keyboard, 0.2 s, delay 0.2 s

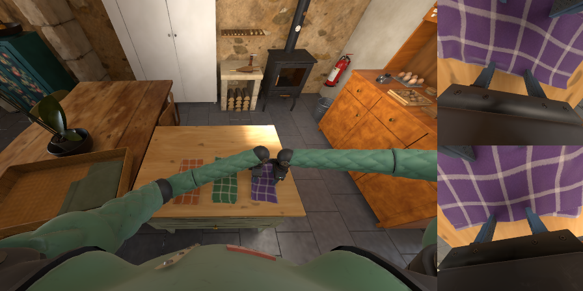R 320 806 419, -4 100 1, 12 0 99, 62. L 211 806 436, 3 100 0, -12 0 -99, 62. Base. Head 0 50. Camera 1608, 0 77 64, 100 0 0

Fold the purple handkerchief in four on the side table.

R> f4 L> f4
